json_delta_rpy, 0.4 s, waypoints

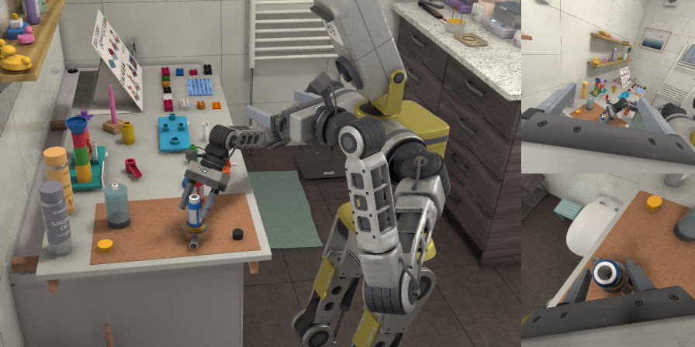R 429 -217 91, 52 33 -78, 54 -84 0, 63. L 365 145 543, 31 -95 -7, -95 -31 0, 110. Base. Camera 809 1097 1015, -34 -79 -51, -92 39 2

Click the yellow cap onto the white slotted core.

{"right": {"position": {"x": -12.2, "y": -11.9, "z": 40.7}, "rotation": {"roll": 0.1, "pitch": -0.1, "yaw": -1.0}}, "left": {"position": {"x": 0.2, "y": -0.2, "z": 0.4}}, "base": {"forward": -0.3, "left": 0.0, "turn_left": 0.0}}
